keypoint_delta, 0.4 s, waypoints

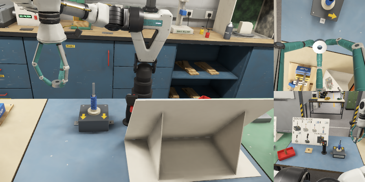R -250 345 655, 1 100 0, -14 0 -99, 32, tips 0 -22 198, 20 12 199, -19 11 199. Base. Camera 526, 4 48 88, 100 -8 0

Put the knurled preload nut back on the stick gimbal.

R588462510481500486517500517t500515496i480488493m520488492 B500500500
